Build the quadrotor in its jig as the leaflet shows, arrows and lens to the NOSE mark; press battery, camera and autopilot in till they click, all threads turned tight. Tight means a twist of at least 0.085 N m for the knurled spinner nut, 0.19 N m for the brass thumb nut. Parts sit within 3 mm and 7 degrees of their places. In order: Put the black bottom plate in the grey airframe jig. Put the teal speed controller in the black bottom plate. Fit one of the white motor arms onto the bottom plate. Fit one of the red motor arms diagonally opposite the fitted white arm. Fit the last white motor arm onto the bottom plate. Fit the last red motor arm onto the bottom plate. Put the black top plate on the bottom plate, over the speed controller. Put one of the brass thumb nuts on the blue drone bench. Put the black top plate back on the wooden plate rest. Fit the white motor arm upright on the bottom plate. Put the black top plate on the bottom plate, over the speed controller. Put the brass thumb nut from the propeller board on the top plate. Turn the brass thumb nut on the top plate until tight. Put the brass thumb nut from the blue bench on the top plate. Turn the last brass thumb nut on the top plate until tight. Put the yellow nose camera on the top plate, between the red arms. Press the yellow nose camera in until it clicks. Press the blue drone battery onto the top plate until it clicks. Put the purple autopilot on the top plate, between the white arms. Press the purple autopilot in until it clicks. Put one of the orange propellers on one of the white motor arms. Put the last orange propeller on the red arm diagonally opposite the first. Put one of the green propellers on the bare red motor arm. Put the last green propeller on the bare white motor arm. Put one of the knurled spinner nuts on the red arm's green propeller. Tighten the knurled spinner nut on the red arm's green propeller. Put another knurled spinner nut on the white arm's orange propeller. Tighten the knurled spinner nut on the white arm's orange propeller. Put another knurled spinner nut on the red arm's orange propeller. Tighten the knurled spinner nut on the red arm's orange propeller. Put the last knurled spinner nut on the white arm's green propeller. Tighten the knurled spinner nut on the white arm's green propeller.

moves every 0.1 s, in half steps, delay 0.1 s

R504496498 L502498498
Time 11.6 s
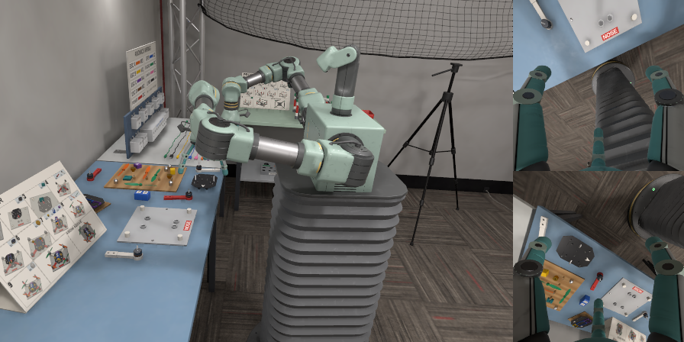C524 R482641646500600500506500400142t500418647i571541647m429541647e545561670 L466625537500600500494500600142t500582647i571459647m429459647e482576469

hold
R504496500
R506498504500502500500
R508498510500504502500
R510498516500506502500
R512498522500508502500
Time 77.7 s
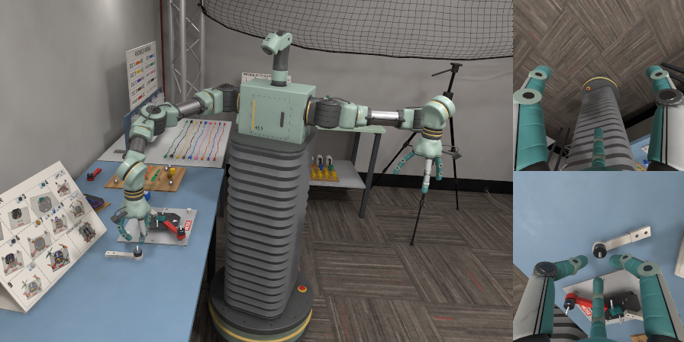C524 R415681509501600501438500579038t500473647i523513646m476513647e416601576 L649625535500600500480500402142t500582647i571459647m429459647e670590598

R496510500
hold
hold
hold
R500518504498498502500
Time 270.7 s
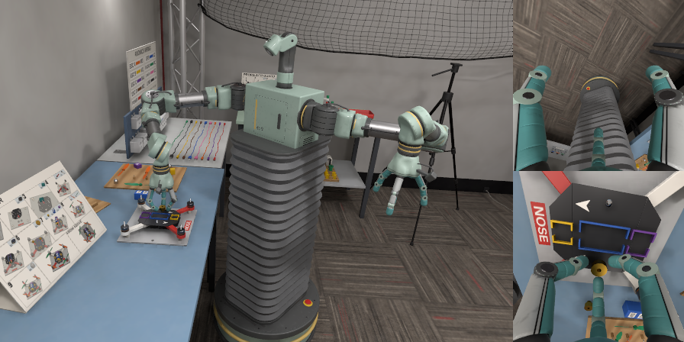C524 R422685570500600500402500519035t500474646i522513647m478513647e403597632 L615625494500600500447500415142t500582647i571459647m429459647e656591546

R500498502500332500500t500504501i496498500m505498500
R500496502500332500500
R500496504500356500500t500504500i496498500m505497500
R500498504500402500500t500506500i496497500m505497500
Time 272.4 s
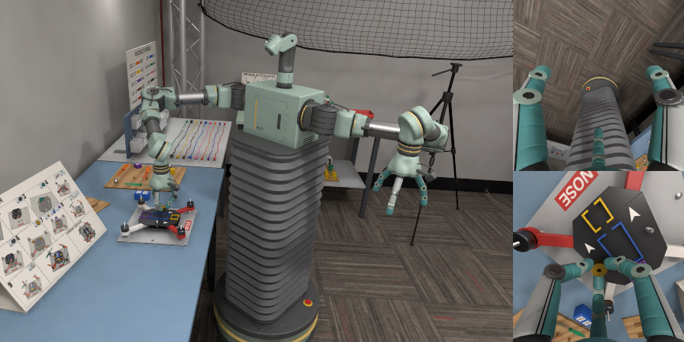C524 R422685571500600500401500489019t500484646i516509646m485509646e403597632 L615625494500600500447500415142t500582647i571459647m429459647e656591546

R500498502500668500500
R498498502500668500500
R498498502500668500500
R498498502500668500500
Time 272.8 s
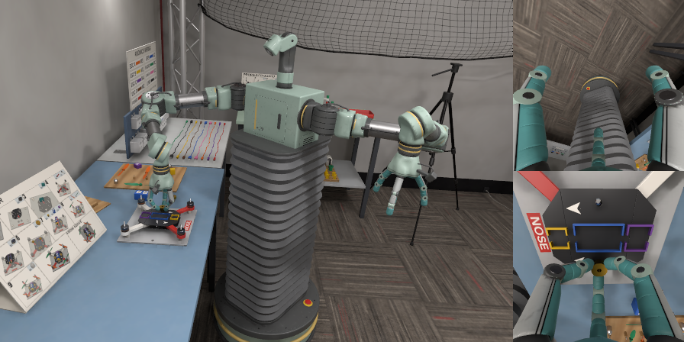C524 R422685570500600500429500570018t500484646i516509646m485508646e403602634 L615625494500600500447500415142t500582647i571459647m429459647e656591546

R500498502500668502500
R500498504500668502500
R500498504500668500500
R500498504500668500500
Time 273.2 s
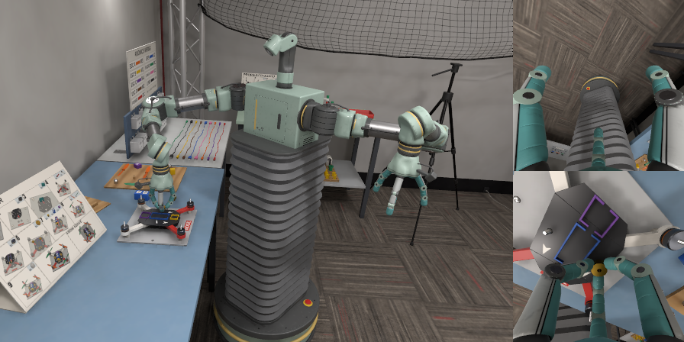C524 R422685570500600501511499599018t500484646i516509646m485508646e403608636 L615625494500600500447500415142t500582647i571459647m429459647e656591546

R500498504500668500500
R500498504500668500500
R500498504500668500500
R500498504500668500500i483493492
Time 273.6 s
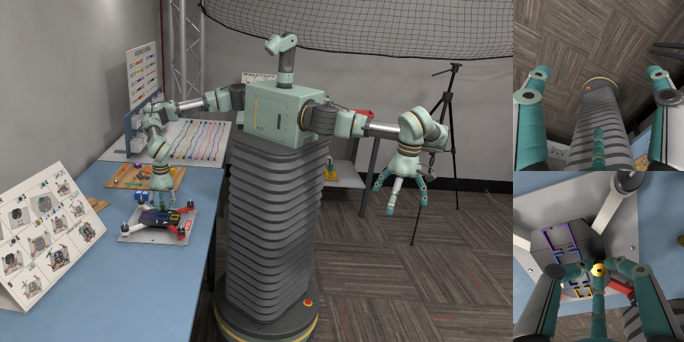C524 R422685570500600500584499553018t500484646i516508646m486508646e404614638 L615625494500600500447500415142t500582647i571459647m429459647e656591546

R502498504500668500500
R502498502500668500500
R502498502500668500500t500509496i486494494m512493494
R502498502500668500500t500504499i495498498m505497498
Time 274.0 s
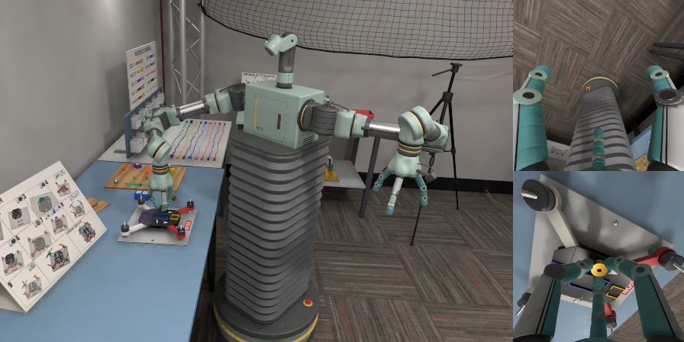C524 R422685570501600500594500467018t500484646i516509646m485508646e406621639 L615625494500600500447500415142t500582647i571459647m429459647e656591546

R502498502500656500500t500499500i501500500m499500500
R502500502500578500500t500498500i502501500m498501500
R500500502500480500500t500497500i502502500m498502500
R500498502500394500500t500497500i503503500m497502500
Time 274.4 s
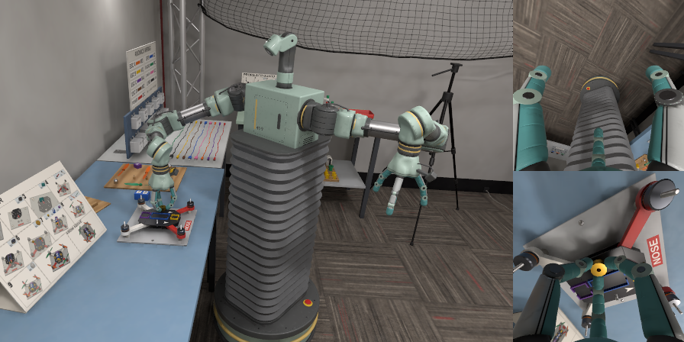C524 R422685570500600500551500414023t500481647i518509647m483509647e407626640 L615625494500600500447500415142t500582647i571459647m429459647e656591546

R500496502500352500500t500494500i504503500m494503500
R498496502500338500500m495503500
R498496504500334500500m497502500
R498498504500332500500
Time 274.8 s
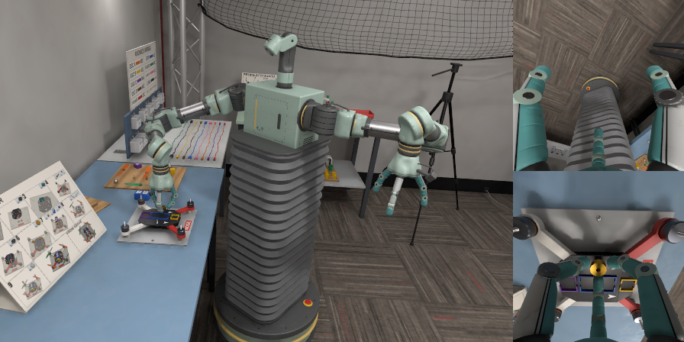C524 R422685570500600500596500470033t500475647i521512647m479512647e405619638 L615625494500600500447500415142t500582647i571459647m429459647e656591546

R500498504500332500500
R500498502500332500500
R500496502500334498500
R500496502500332498500
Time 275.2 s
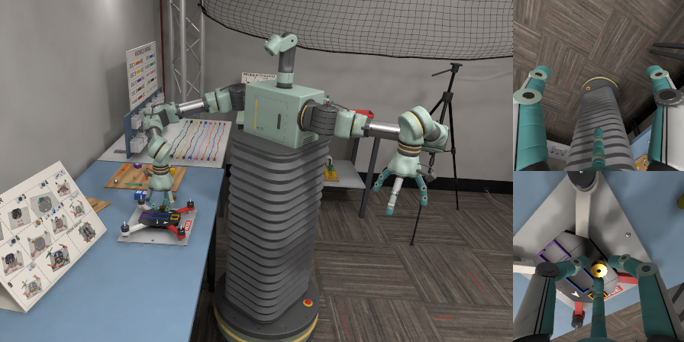C524 R422685570500600501588500547035t500474647i522512647m478513647e404614637 L615625494500600500447500415142t500582647i571459647m429459647e656591546

R500498504500332498500
R500498504500332500500
R500498504498332500500
R500498502498332500500
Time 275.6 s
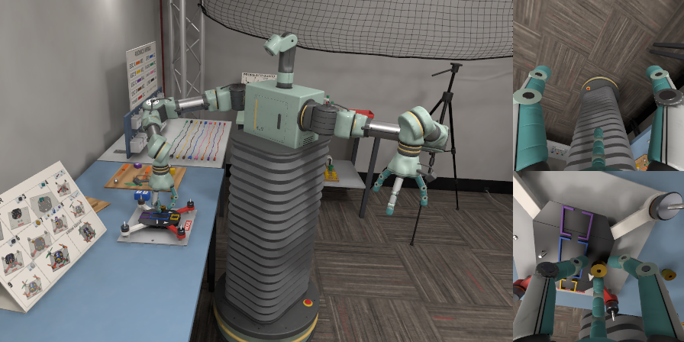C524 R422685570500600501507499600035t500475647i522512647m478513647e403606635 L615625494500600500447500415142t500582647i571459647m429459647e656591546

R500498502500334500500
R500498502500334500500
R500498502500332500500
R500498504500332500500
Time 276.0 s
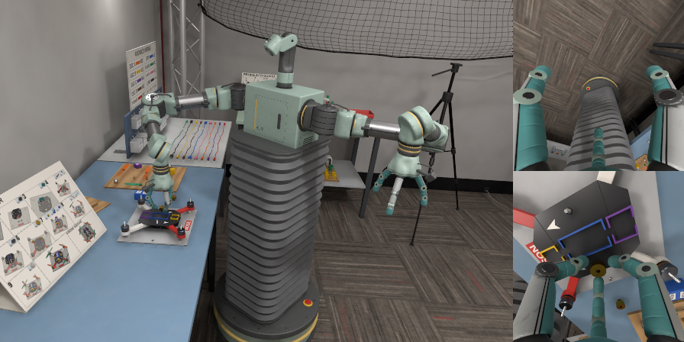C524 R422685570499600500427499568035t500474647i522512647m478513647e403600633 L615625494500600500447500415142t500582647i571459647m429459647e656591546

R500498504500332500500
R500496504500332500500
R500496502500332500500t500504500i497499500m503498500
R500496502500332500500t500505500i496498500m504497500
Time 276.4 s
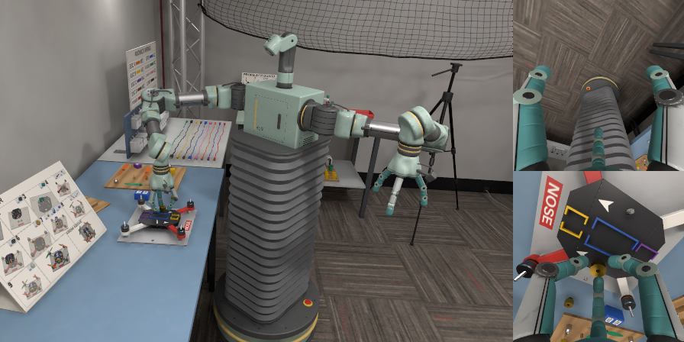C524 R422685570499600500400499496035t500474647i522512647m478513647e403596632 L615625494500600500447500415142t500582647i571459647m429459647e656591546

R500498502500338500500t500505500i496498500m504497500
R500498502500378500500t500505500i496497500m505497500
R500498504500426500500t500505500i496497500m505498500
Rt500505500i496497500m505498500
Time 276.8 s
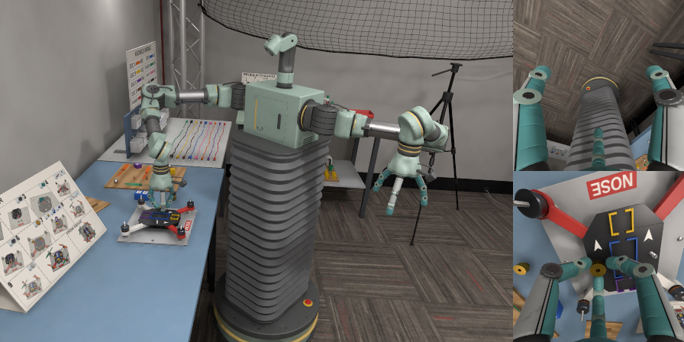C524 R422685570500600499442499419023t500481647i517510647m483509647e403591629 L615625494500600500447500415142t500582647i571459647m429459647e656591546

Rt500500499i498499500m501500500
Rt500505497i494497497m507496496
Rt500510495i488493493m513493492
R500498502500524500500t500516492i481489488m520489487
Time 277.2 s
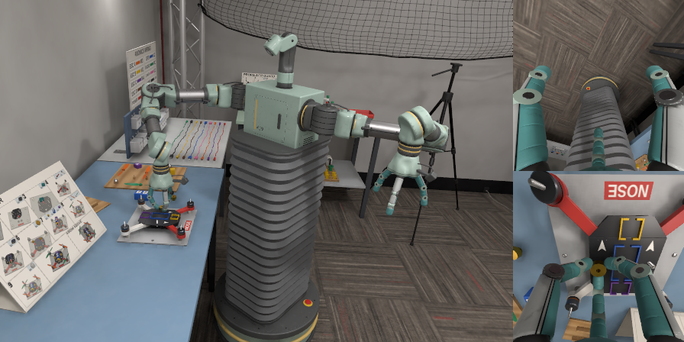C524 R422685570500600499449499414021t500482647i516509647m484509647e403591629 L615625494500600500447500415142t500582647i571459647m429459647e656591546

R500498502500570500500t500522488i474485482m527485481
R500498502500618500500t500522488i474486482m527484481
R500496502500650500500
R500496502500662500500i473487482m526483481
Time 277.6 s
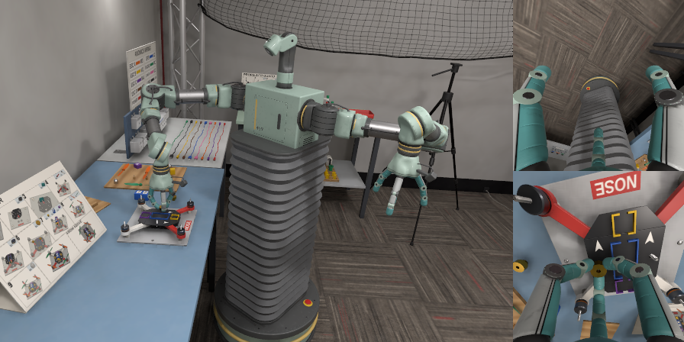C524 R422685570500600500421499438017t500484646i515507646m486509646e403593630 L615625494500600500447500415142t500582647i571459647m429459647e656591546

R500496504500666500500
R500496502500668500500
R500498504500668500500
R500498502498668500500
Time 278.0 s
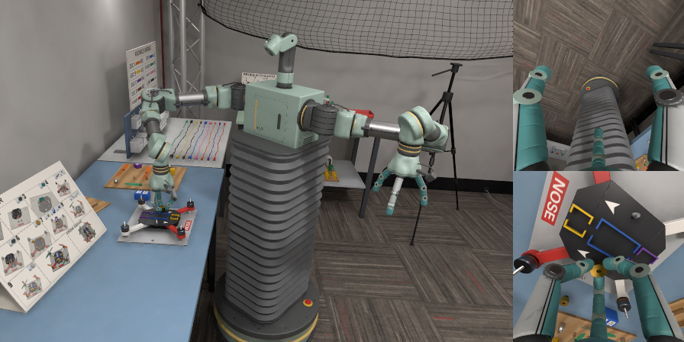C524 R422685570500600500402500522017t500484646i515507646m486509646e403599632 L615625494500600500447500415142t500582647i571459647m429459647e656591546

R500498504498668500500i473488482m526482481
R500496504500668500500
R500496504500668500500
R500496502500668500500
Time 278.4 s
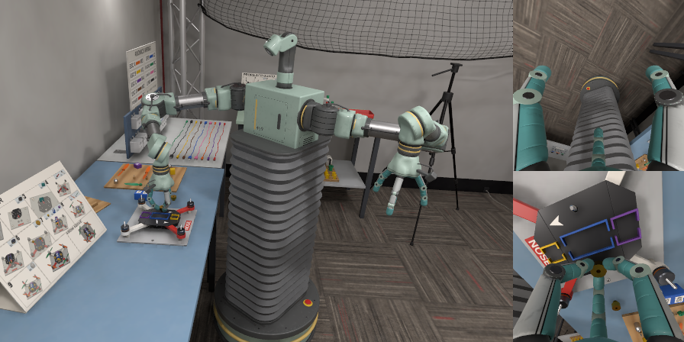C524 R422686570500600500447500584017t500484646i515507646m485509646e403603634 L615625494500600500447500415142t500582647i571459647m429459647e656591546

R500498502500668502500
R500498502500668500500
R500498502500668500500
R500496502500668500500i473489482m526482481
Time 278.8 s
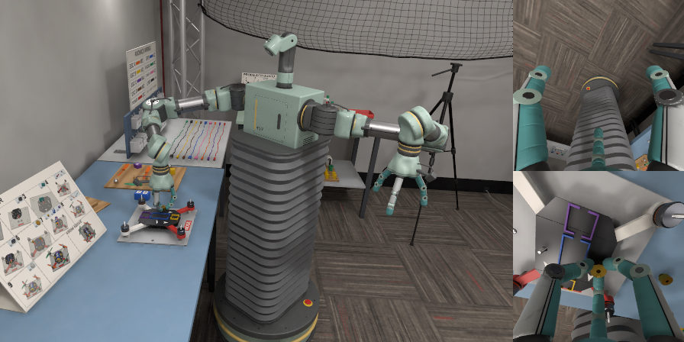C524 R422686570500600500543500590017t500484646i515508646m485509646e403610637 L615625494500600500447500415142t500582647i571459647m429459647e656591546

R500496502500668500500
R502496502500668500500
R502498502500668500500
R502498502500668500500t500512494i484493491m515490491
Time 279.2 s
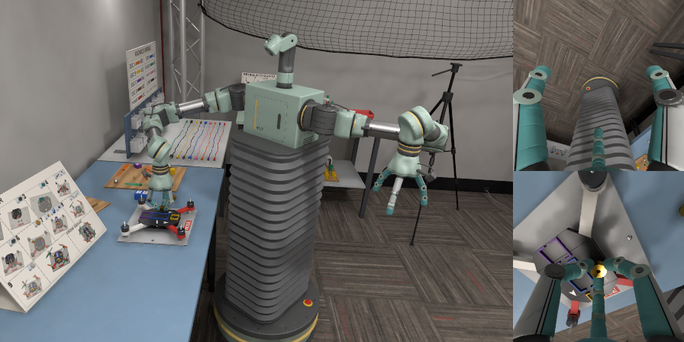C524 R422686570500600500594500533017t500484646i514508646m485509646e404615638 L615625494500600500447500415142t500582647i571459647m429459647e656591546

R500498502500668500500t500501500i498499500m502499500
R500496502500622500500t500499500i501501500m499501500
R500498502500528500500t500498500i501502500m498501500
R500498502500434500500t500497499i501503499m496500499
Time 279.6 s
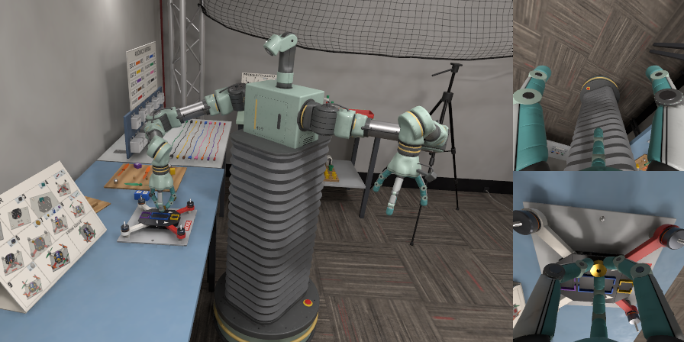C524 R422685570500600500584500445022t500482647i517508647m484511647e406622639 L615625494500600500447500415142t500582647i571459647m429459647e656591546

R500498502500370500500t500494500i504503500m494501500
R500498502500344500500t500494500i505503500m495502500
R500498504500336500500
R500498504500332500500t500504500i496498500m504498500
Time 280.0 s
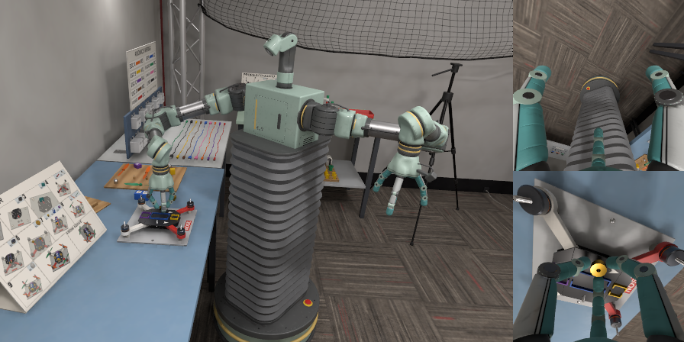C524 R422686570500600500600500504032t500476646i521512646m479512646e405616638 L615625494500600500447500415142t500582647i571459647m429459647e656591546

R500498504500332500500t500504500i496498500m504498500
R500498504500354500500t500504500m504498500
R500496502500402500500t500504500i496498500m504498500
Rt500504500i496498500m504498500
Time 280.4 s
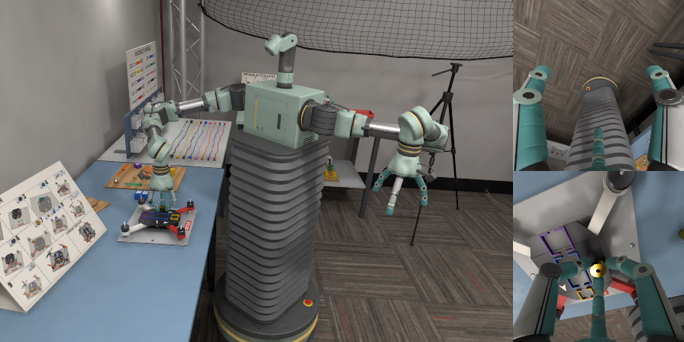C524 R422686570500600501569500572025t500479646i518510646m482510646e404611636 L615625494500600500447500415142t500582647i571459647m429459647e656591546

Rt500504500i496498500m504498500
Rt500503499i496497498m504497498
Rt500511494i486491491m515491491
Rt500519490i477486484m524486484
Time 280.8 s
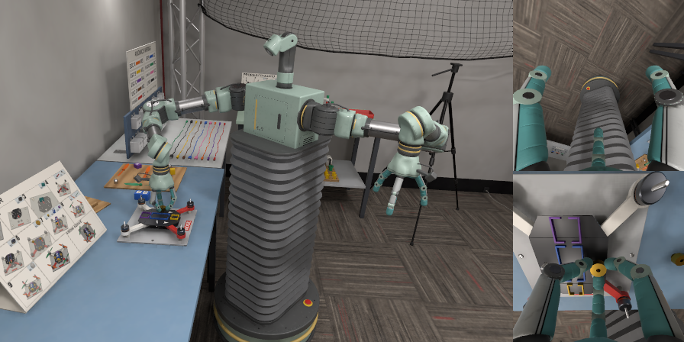C524 R422685570500600501552499586020t500482647i515509647m484509647e403610636 L615625494500600500447500415142t500582647i571459647m429459647e656591546

R500498502498518500500t500521488i474484482m527485481
R500496502498540500500i476485483m526485482
R500496502498560500500m525485482
R500496502500568500500
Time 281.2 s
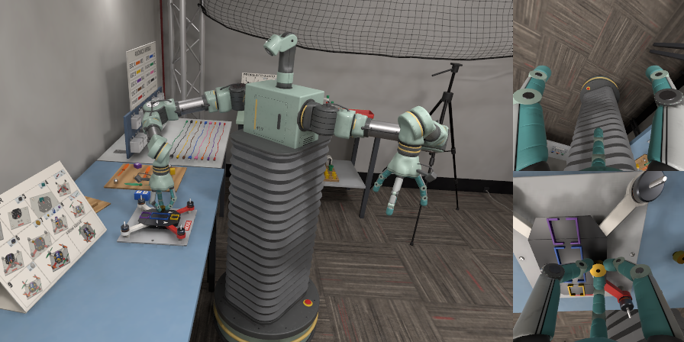C524 R422686570500600500561500580017t500483646i514508646m487510646e404611637 L615625494500600500447500415142t500582647i571459647m429459647e656591546

R498496502500570500500i475486483m523483483
R498496504500572500500
R500496502500572500500
R500496504500572500500
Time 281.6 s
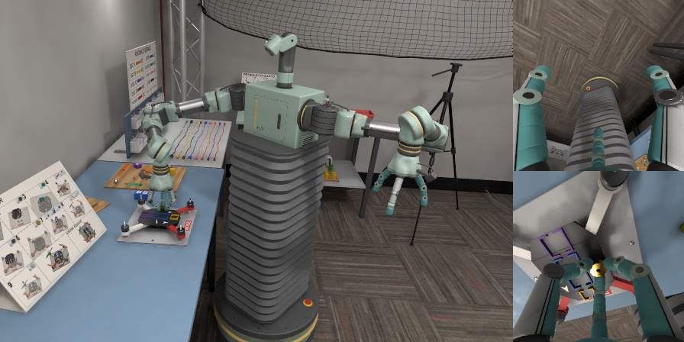C524 R422686570500600500586500552017t500483646i515508646m487510646e404614637 L615625494500600500447500415142t500582647i571459647m429459647e656591546

R500496502500572500500i474487482m522482483
R500496504500572500500
R500496504500572500500
R500496504500570500500i473488482m521480483
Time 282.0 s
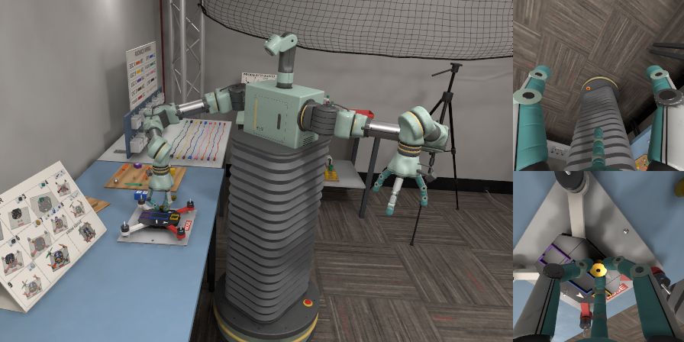C524 R422686570500600501598500521017t500483646i515507646m488510646e405616638 L615625494500600500447500415142t500582647i571459647m429459647e656591546

R500496504500560500500
R500496504500546500500
R500496504500534500500i472490482m520479483
R500496504498528500500
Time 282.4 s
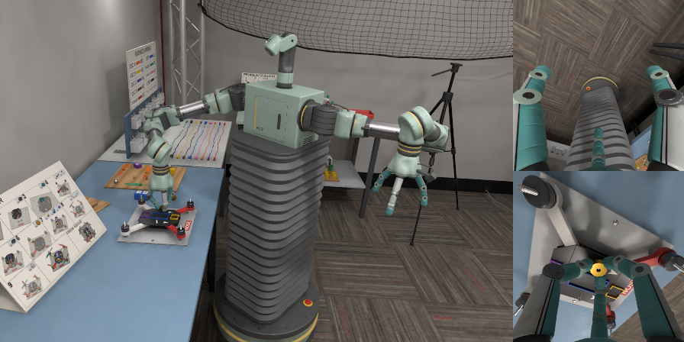C524 R422686570500600501599500485018t500483646i516506646m488510646e405619638 L615625494500600500447500415142t500582647i571459647m429459647e656591546

R500496504500526500500
R500496506500524500500i470491482m519479483
R500496506500524500500
R500496506500524500500
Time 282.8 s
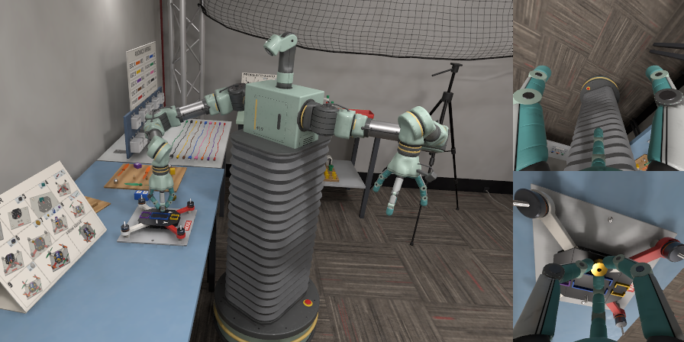C524 R422686570500600500596500472017t500483646i517506646m487507645e406620639 L615625494500600500447500415142t500582647i571459647m429459647e656591546

R500496506500524500500t501520489i469492482m520483485
R502496506500524500500
R502496506500526500500
R502496506500526500500
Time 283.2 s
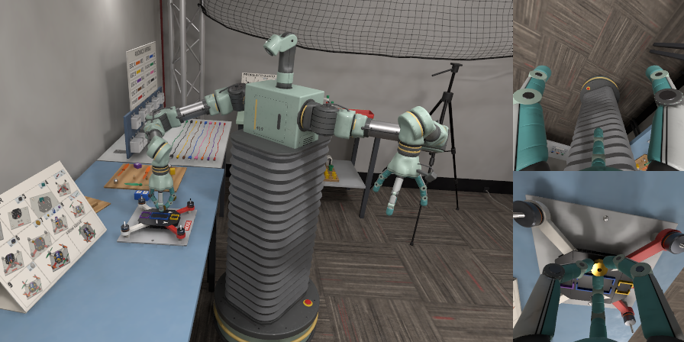C524 R422686570500600500592500462017t500484645i517506646m487507645e406621639 L615625494500600500447500415142t500582647i571459647m429459647e656591546

R500498504500496500500
hold
Rt501519489i468493481m520484485
hold
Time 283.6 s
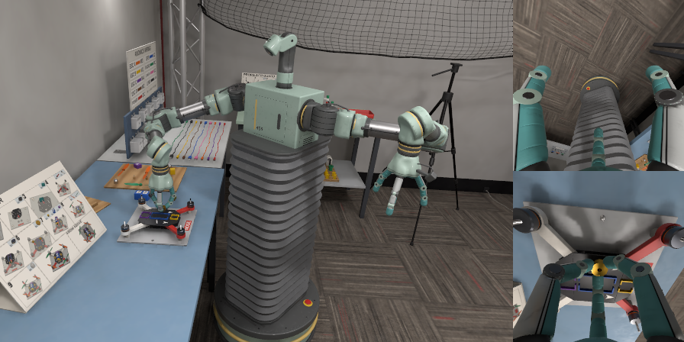C524 R422686570500600500591500460017t500484645i517507646m486506645e406621639 L615625494500600500447500415142t500582647i571459647m429459647e656591546

R500498502500500500500
Rt501515492i475493486m516489489
Rt500505498i491497497m506496497
Rt500499500i501500500m499500500
Rt500498500i501501500m498500500
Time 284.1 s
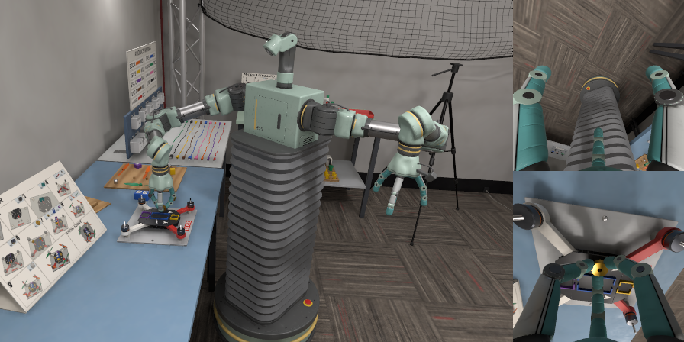C524 R422686570500600500592500461018t500483646i518507647m486507645e406621639 L615625494500600500447500415142t500582647i571459647m429459647e656591546

Rt500497500i502502500m497501500
R500498504t500497500i502502500m497501500
Rt500497500
Ri501502500m497502500
Rt500498501i500502500m497503501
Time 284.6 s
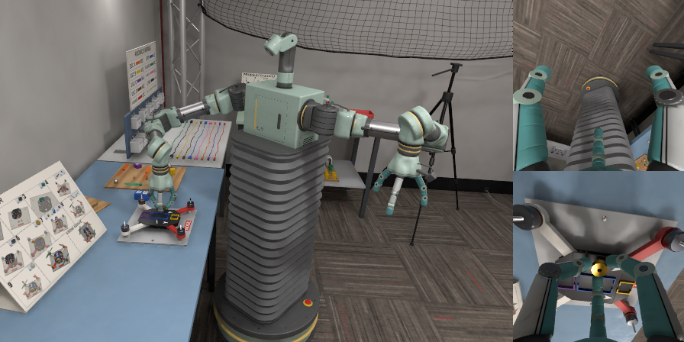C524 R422686570500600500592500460027t500479646i521510647m482509646e406621639 L615625494500600500447500415142t500582647i571459647m429459647e656591546

Ri500502500
Rt500498501
Rt500499500
R500496502m499502501
R500484502
R500472504500498500500t500498500i502501500m496503500
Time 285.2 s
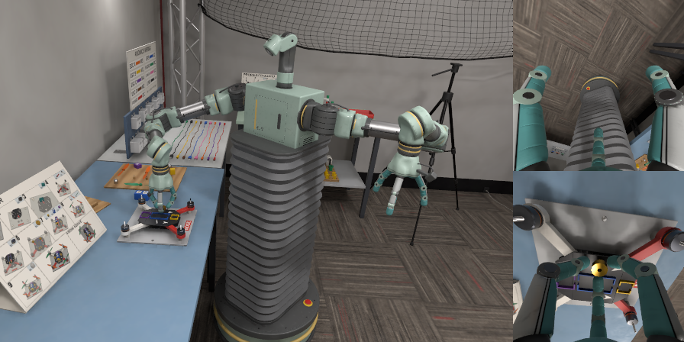C524 R422685570500600500592500460031t500476647i521511647m480512647e406621639 L615625494500600500447500415142t500582647i571459647m429459647e656591546

R502460510500490500500m497502500
R502458522500476500500t500498500i501501500m498501500
R503460544500452500500
R503468566500428500500
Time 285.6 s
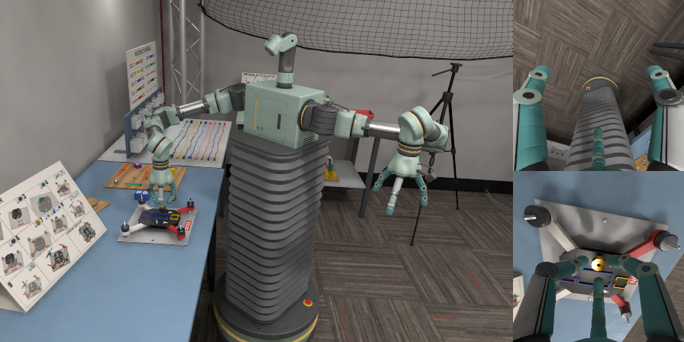C524 R422679572500600500595500470036t500474647i522512647m477513647e404616641 L615625494500600500447500415142t500582647i571459647m429459647e656591546

R505478588500404500500
R507486600500388500500
R509496608500378498500
R509502610500374498500
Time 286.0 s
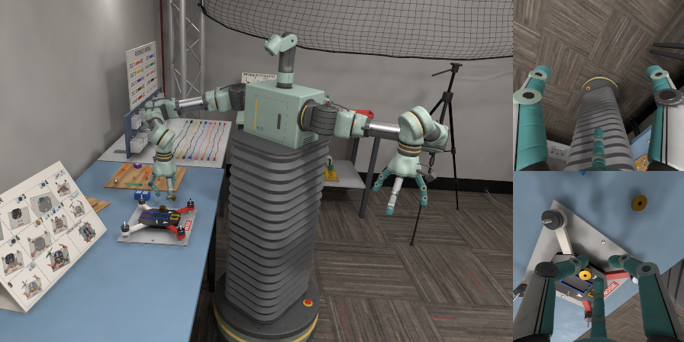C524 R423677586499600500597501524036t500474647i522513647m477513647e401610653 L615625494500600500447500415142t500582647i571459647m429459647e656591546

R509512612500372498500
R507518610500374500500
R507528602500384500500
R507534588500398500500
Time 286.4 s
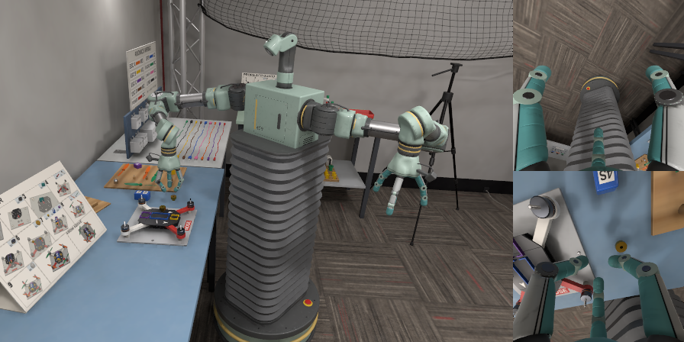C524 R424679601500600500567500574036t500474647i522513647m477513647e401607665 L615625494500600500447500415142t500582647i571459647m429459647e656591546

R505540566500424500500
R503544544500450500500
R502536524
R502524510
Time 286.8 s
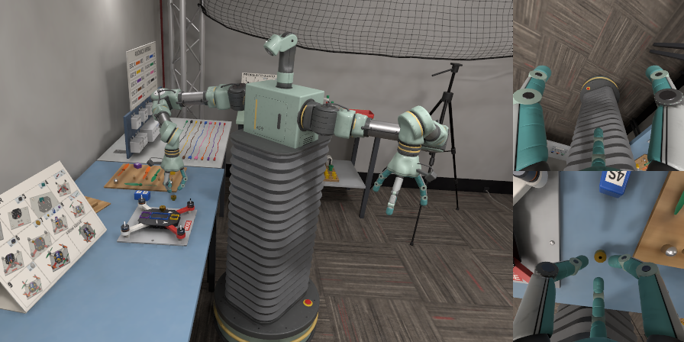C524 R424686611500600500531500595036t500474647i522513647m477513647e403607675 L615625494500600500447500415142t500582647i571459647m429459647e656591546

R500510504500496500500
hold
hold
hold
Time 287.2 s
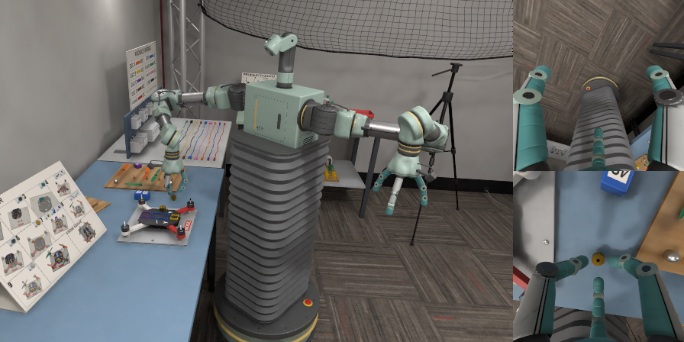C524 R424688612500600500529500596036t500474647i522513647m477513647e403607675 L615625494500600500447500415142t500582647i571459647m429459647e656591545

R500494502500480500500
R500492502500460500500
R500488500500434500500
R502488502500420500500
R500494500500428500500
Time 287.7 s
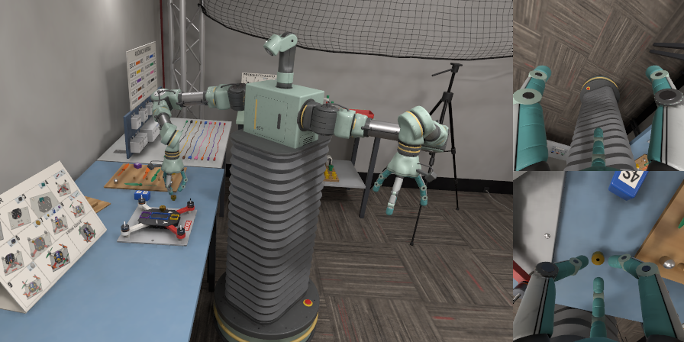C524 R424687612500600500513500599036t500474647i522513647m477513647e403606675 L615625494500600500447500415142t500582647i571459647m429459647e656591546

R502504502500446500500e496488490
R500508502500468500500
R500510502
hold
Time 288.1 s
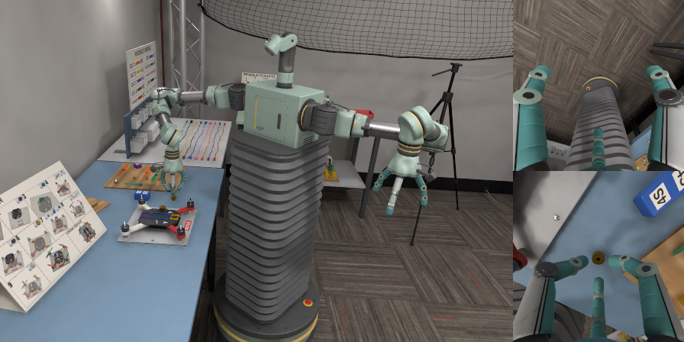C524 R424687612500600500479500598036t500474647i522513647m477513647e402604674 L615625494500600500447500415142t500582647i571459647m429459647e656591546

hold
hold
hold
R500510502500484498500
R500522502500470498500
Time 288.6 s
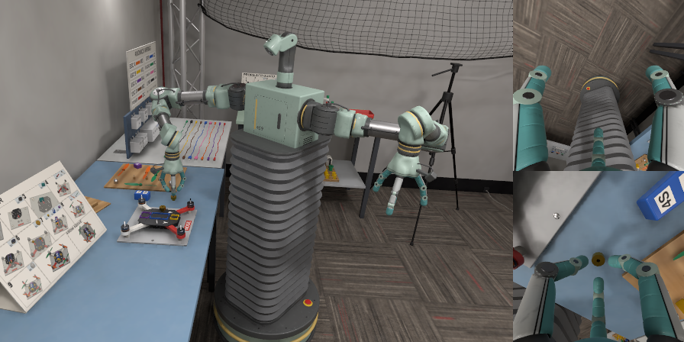C524 R424688612500600500477500597036t500474647i522513647m477513647e402605673 L615625494500600500447500415142t500582647i571459647m429459647e656591546

R500536502500468498500
R502542502498474500500
R500536504
R502524504
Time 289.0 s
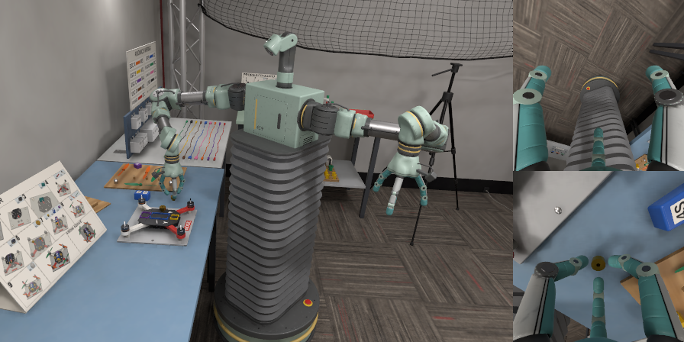C524 R424693612501600500463500593036t500474647i522513647m477513647e402607672 L615625494500600500447500415142t500582647i571459647m429459647e656591546

R500510502
hold
hold
Rt500504500i496498500m504497500
